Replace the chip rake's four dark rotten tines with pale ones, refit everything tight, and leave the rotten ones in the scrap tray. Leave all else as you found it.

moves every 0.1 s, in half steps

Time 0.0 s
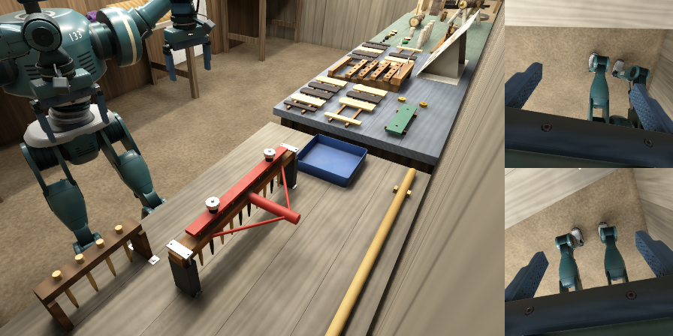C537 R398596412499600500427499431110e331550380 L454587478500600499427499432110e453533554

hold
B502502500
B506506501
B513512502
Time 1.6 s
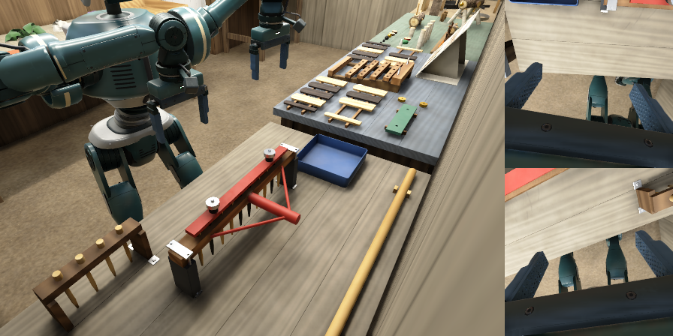C537 R460596411499600500430499428110e393550377 L513587479500600499430499429110e508533555

B518517502
B511510502
B505504501
hold
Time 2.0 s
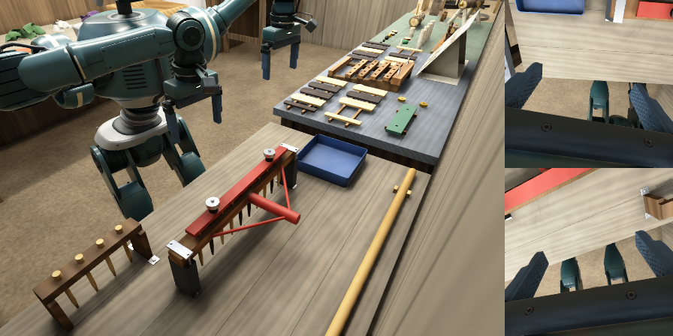C537 R466596411499600500430499428110e401550377 L519587479500600499430499429110e515533555

hold
hold
hold
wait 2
L501500501
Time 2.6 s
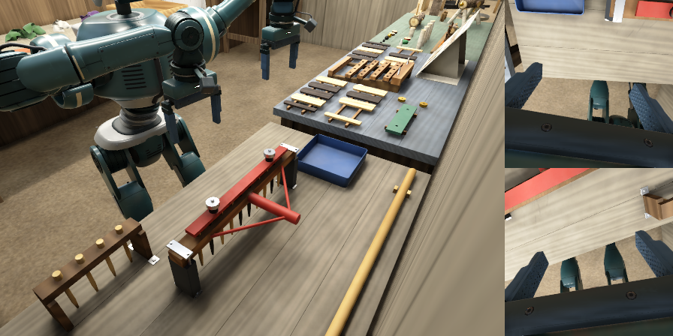C537 R466596411499600500430499428110e400550377 L519587479500600499430499429110e515533555

L504498504
L509496508499498499500
L513492512496496498500
L517490517496496498500e492506524
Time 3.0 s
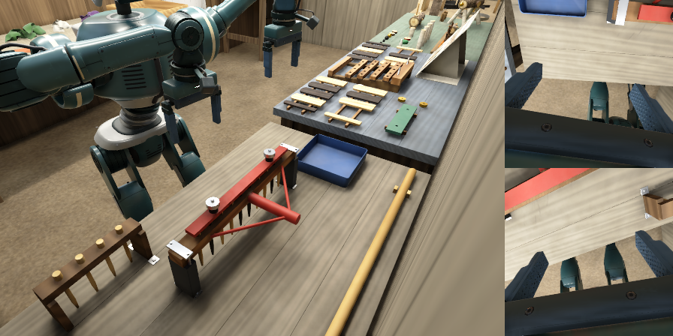C537 R466596411499600500430499428110e400550377 L521586481501600497431498428110e515534557

L520490522496496498500e489504526
L524488527495496497500e488510532
L527488530492496497500e489516536
L528488534492496497500e488520540
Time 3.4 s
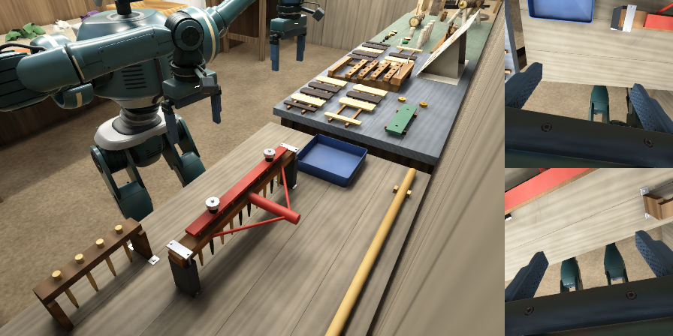C537 R466596411499600500430499428110e400550377 L526584487503600492433496426110e512536564

L528488537492496497500e488526540
L529490538490496498500e489532542
L529492538490496501500e489536542
L526496538490498501500e491542541
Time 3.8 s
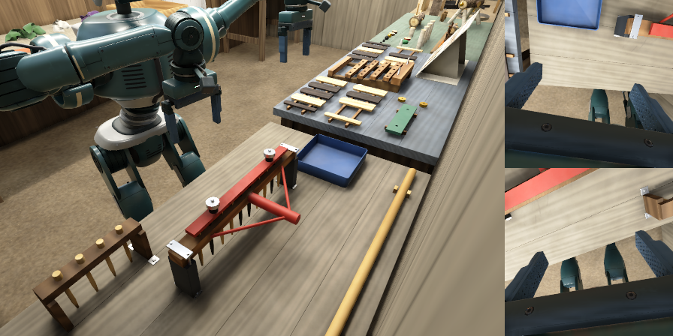C537 R466596411499600500430499428110e400550377 L532582496504599485435491424110e510543573

L523500535487500501500e492550536
L521504532487502501500e495554534
L518508527487504501500e498558528
L516512518486508502500e503562519
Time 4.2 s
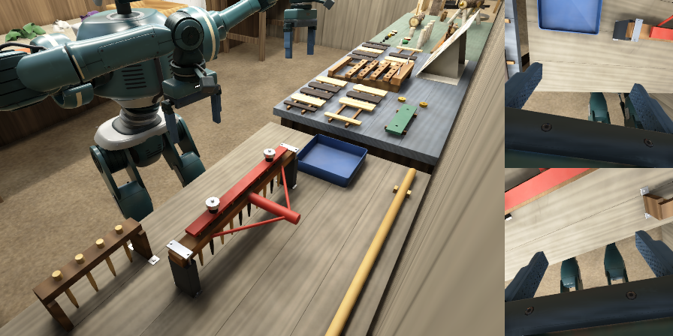C537 R466596411499600500430499428110e400550377 L537583502503597475434483427110e509555580

L514516509486510502500e506566513
L511516501486514502500e511564503
L508516491487518501500e517564493
L504514480487522501500e522562483
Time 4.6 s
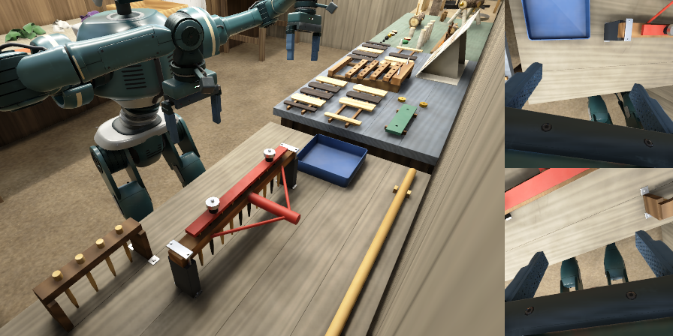C537 R466596411499600500430499428110e400550377 L539586502498594465426475437110e511569581

Re500500500 L500514470489524499500e526558472
L497510457489528497500e532550464
L493506447490532495500e535544452
L486504440492536497500e536536447
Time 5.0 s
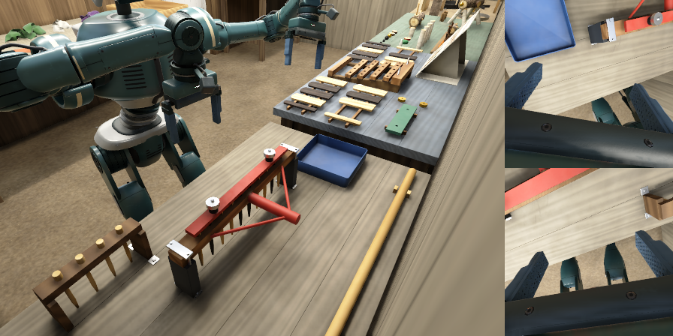C537 R466596411499600500430499428110e400550377 L538588492491591459414472457110e518580573

L480504435493540495500e536526438
L474504429496542493500e536512433
L469504426499546493500e535500431
L463502426500548492500e532492428
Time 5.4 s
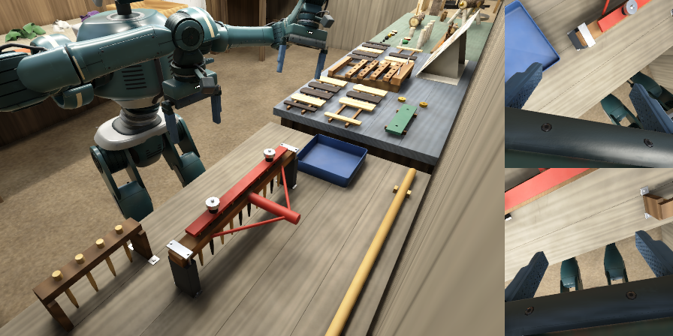C537 R466596411499600500430499428110e400551377 L532589477482590461404476488110e526583559

L459502430502548490500e528484427
L458502435505546490500e524474431
L461500441506544489500e519466435
L463498447506542486500e515462439
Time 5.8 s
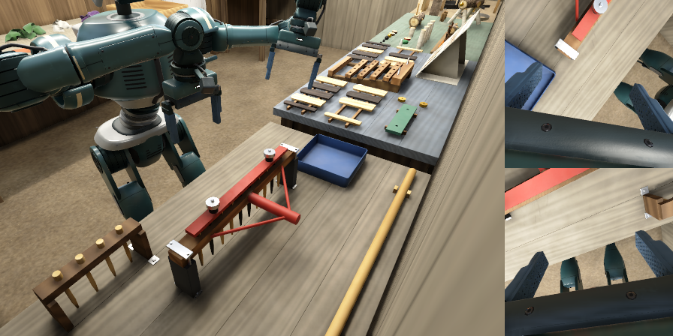C537 R466596411499600500430499428110e401551377 L523589463478593472404483521110e531578544

Re500498500 L467498457508540485500e509456447
L470500463509536484500e506456449
L474498467509532484500e501450451
L478496472511530485500e498448456
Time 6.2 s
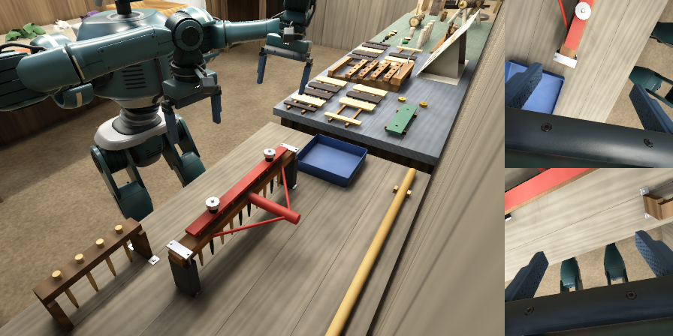C537 R466596411499600500430499428110e400550377 L517589455484597484411492544110e532569533

L483496478511526485500e495450461
L487496482511524485500e493454466
L491496487509520486500e493462471
L494496490509516486500e493466477
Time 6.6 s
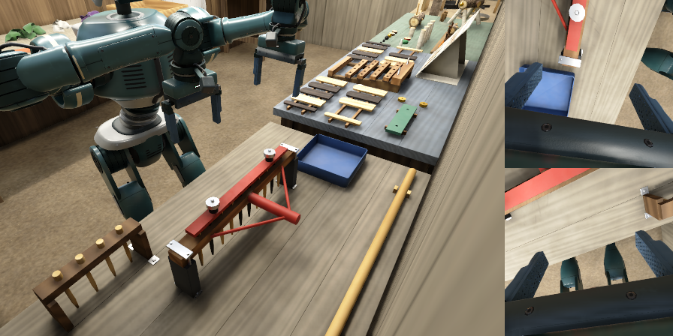C537 R466596411499600500430499428110e400550377 L514588451492600494419497558110e531559525

L496498493508512488500e493470483
L499498496508510491500e492474485
L499496496505508493500
L500496497503506495500e495484491
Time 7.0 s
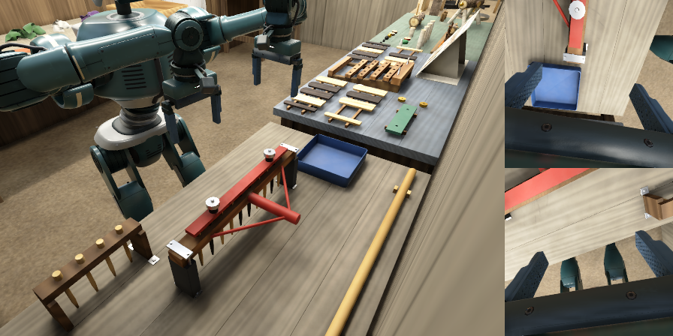C537 R466596411499600500430499428110e400550377 L514587450499600499423500564110e530554522

L500498497502504496500
L500500500501502499500
hold
hold
L500500500
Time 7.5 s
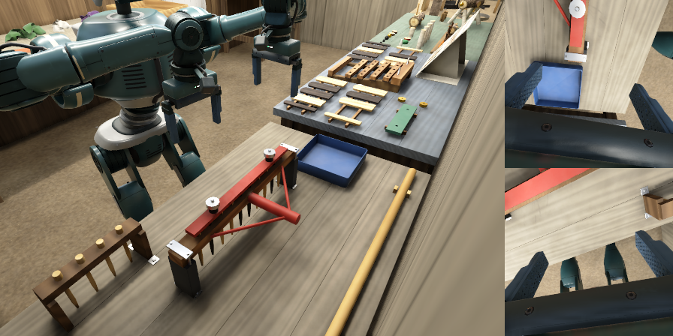C537 R466596411499600500430499428110e400550377 L514587450500600500424500565110e529552521

R500500500500502500460 L499500499500500500460
R503502492500530500460 L496510487500524500460
R507506481500568500460 L496522471500558500460
R509510474500594500460 L494534460500582500460e501518465
